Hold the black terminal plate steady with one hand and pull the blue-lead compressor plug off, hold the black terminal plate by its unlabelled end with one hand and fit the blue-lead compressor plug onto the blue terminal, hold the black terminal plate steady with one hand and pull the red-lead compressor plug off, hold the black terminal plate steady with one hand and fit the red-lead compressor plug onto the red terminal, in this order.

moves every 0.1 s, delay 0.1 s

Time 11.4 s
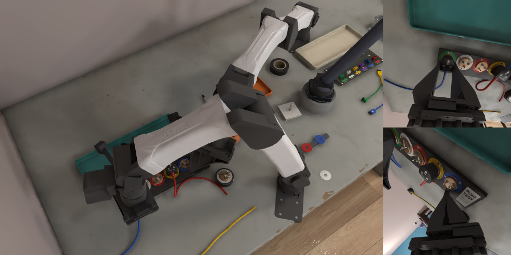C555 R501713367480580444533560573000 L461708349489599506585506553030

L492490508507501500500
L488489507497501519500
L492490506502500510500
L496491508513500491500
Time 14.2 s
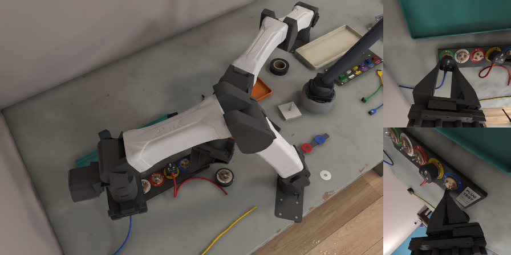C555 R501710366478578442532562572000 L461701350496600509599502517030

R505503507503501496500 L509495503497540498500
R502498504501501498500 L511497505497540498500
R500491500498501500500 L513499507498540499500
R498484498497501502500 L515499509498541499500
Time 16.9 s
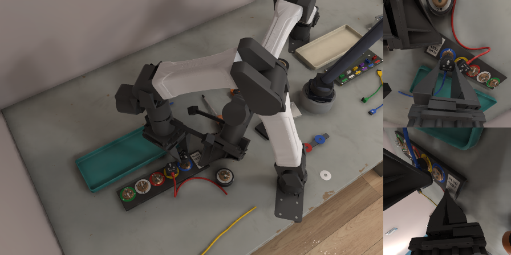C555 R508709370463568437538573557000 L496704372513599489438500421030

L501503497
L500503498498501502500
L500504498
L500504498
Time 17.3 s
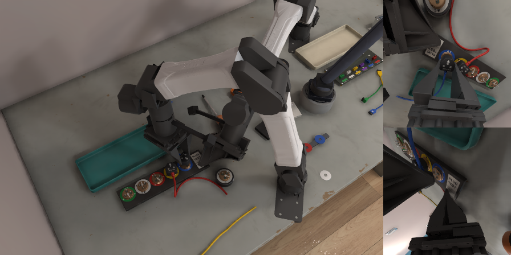C555 R508709370463568437538573557000 L497706372511598486437496423030

L500504499499500500500
L500504499
L500506498
L500507499
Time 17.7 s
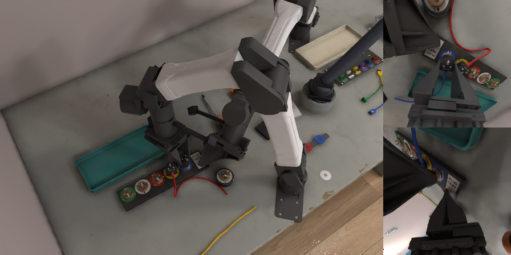C555 R508709370463568436538573557000 L497707372510598486437496422030

L500507499
hold
hold
L500504499500500499500
hold
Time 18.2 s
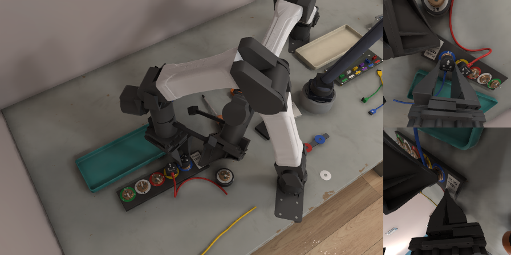C555 R508709370463568437538573557000 L497708372510598486437496422030

hold
L495507503502500501500
L492509505503500503500
L495505503502500501500
L499502500500500500510
L500501499500500499509
hold
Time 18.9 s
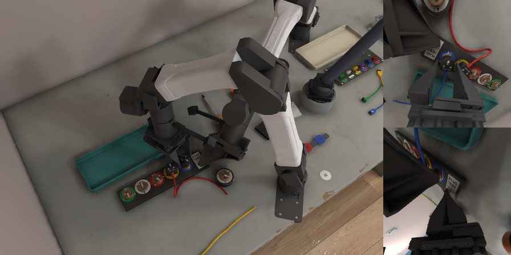C555 R508709370463568436538573557000 L497708371511598486437496422039

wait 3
L499500501
L499496501
L499491502
L500485501
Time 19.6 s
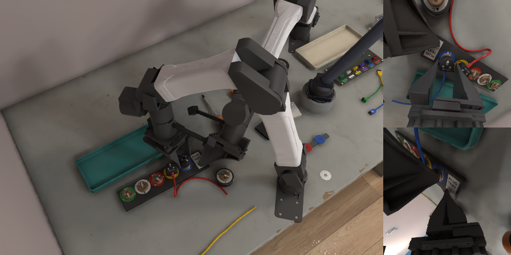C555 R508709370463568436538573557000 L497707371511598486437496422039

L500480500501499501500
L496481496501495502500
L488485492501488503534
L478491486501479505500
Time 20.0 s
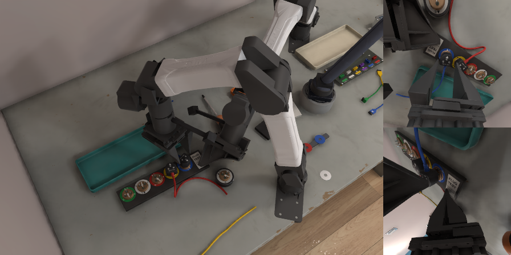C555 R508709370463568436538573557000 L496701370510599487440495420043

L471496482501472506500
L468500479501468507500
L466502479501467508500
L466502478501466508500
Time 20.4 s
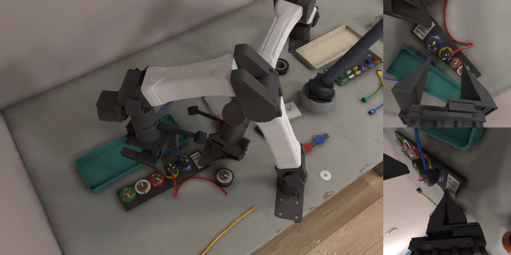C555 R508709370463568436538573557000 L485699364505599491472493404073

L466501478501467508500
L465501477501467508500
L464502477501467508500
L465503477501467507500
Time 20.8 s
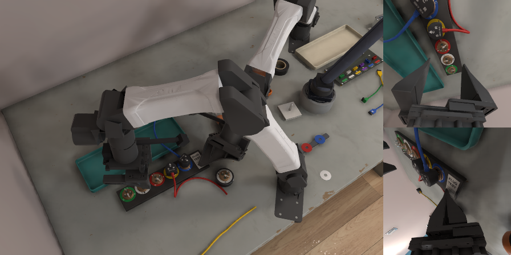C555 R508709370463568436538573557000 L472700355498600492515493401073

L468506477501468507500
L476513482501476505500
L486518489501485503500
L493515494501492502500
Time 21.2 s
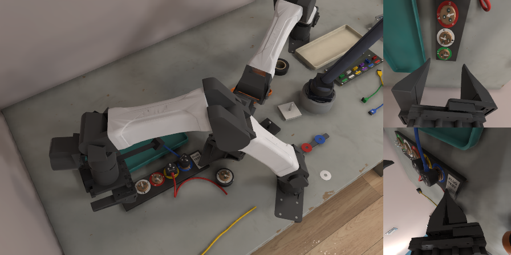C555 R508709370463568436538573557000 L461703348493599491549496413073

hold
hold
hold
hold
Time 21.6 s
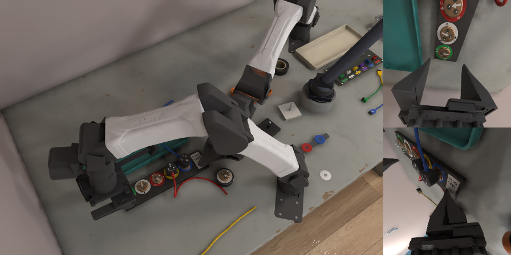C555 R508709370463568436538573557000 L460705346492599491553497415073

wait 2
L499505501
L499509501
L499512501501499499500
L499514501502499499500
L499515501
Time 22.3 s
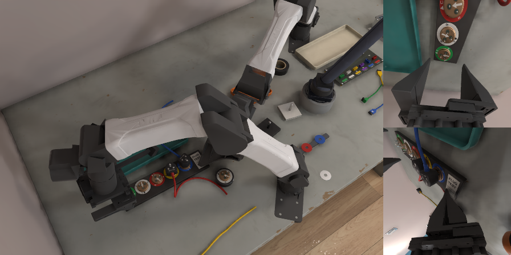C555 R508709370463568436538573557000 L460708347493599492553497415073

L499515501
L499513501
R510523512 L499510501501499500460
R507515509506500494500 L499506500501499500460
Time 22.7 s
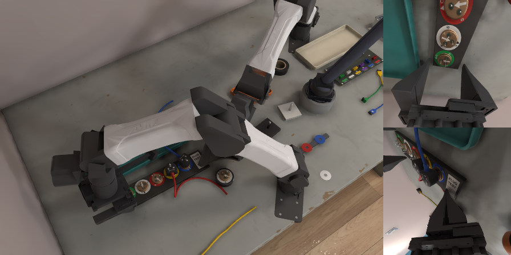C555 R508709370463568437538573557000 L459713347493599493553497416073

R504506505504500496500 L500503500500499500460
R503500504502500498500 L500503500500499500490
R502495502500500499500 L500503500500499500490
R501489501499500500500 L500506500500499499490
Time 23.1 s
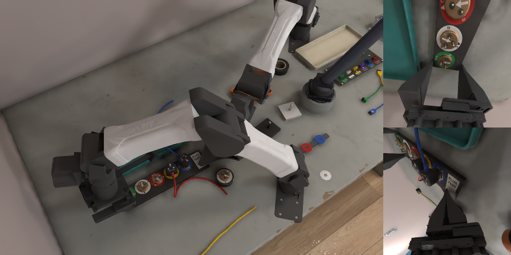C555 R508709370463569437538573557000 L459713347493599493554498416060

R499483500498500500500 L500508499
R497478500500499500500 L500508499
R495474501502498499500
R490475502505496497500
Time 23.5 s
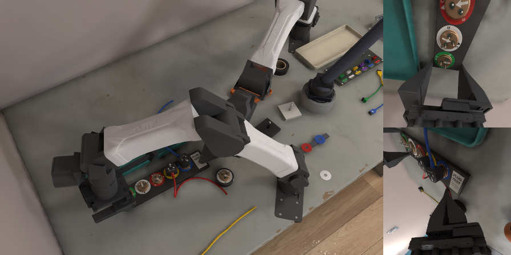C555 R507703370463568437538573557000 L459714347493599493554497416060

R487479502506494496500
R485488502507492496500
R485498504508491496500
R487503504506492497500
